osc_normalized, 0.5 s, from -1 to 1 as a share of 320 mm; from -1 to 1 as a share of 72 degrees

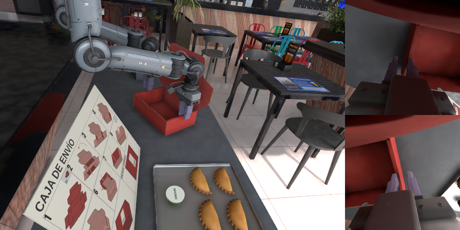R 395 -267 93, 0 1 -100, 10 -99 -1, 24. L 366 18 93, 0 -1 -100, 10 -99 1, 24. Base. Camera -93 -827 566, 51 67 -55, 84 -53 12

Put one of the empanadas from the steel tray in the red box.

[0.007, 0.001, 0.077, 0.000, 0.000, 0.000, 0.49, 0.007, -0.004, 0.078, -0.003, -0.001, 0.000, 0.49, 0.000, 0.000, 0.000]
